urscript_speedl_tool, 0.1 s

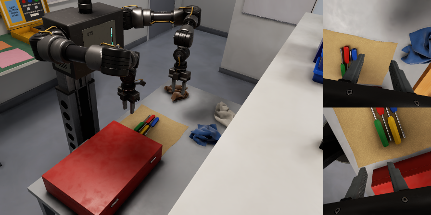R -117 791 1020, 0 100 0, 77 0 -63, 41. L 142 747 1154, 1 99 -15, 83 -9 -56, 50. Base. Camera 941, 4 60 80, 100 -7 0

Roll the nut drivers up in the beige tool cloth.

speedl(in_tool([0.017, -0.042, 0.041, 0.00, -0.05, -0.12]), a=5) # right
rq_move(159) # right
speedl(in_tool([-0.068, -0.168, 0.081, 0.10, 0.11, 0.07]), a=5) # left
rq_move(145) # left
set_base([0.000, 0.000, 0.00])
